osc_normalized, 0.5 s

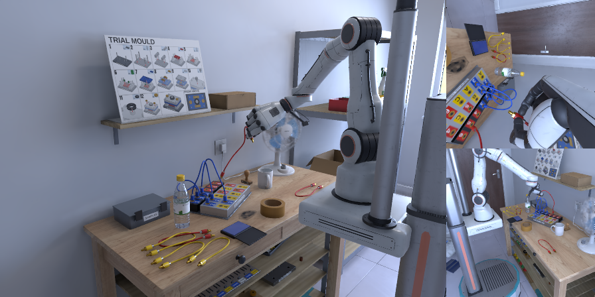R 583 -65 323, 78 6 -63, -12 99 -5, 0, tips 27 50 156, 26 79 157, 9 64 88, -14 61 79, -31 60 72. Base. Camera -311 1085 641, 65 -71 -25, -74 -67 0

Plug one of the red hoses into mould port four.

[0.003, 0.001, -0.093, -0.001, -0.002, 0.008, 1.00, -0.009, -0.055, 0.044, -0.016, 0.047, 0.047, 0.000, 0.000, 0.000, 0.000, 0.000, 0.000, 0.000, 0.000, 0.000, 0.000, 0.000, 0.000]
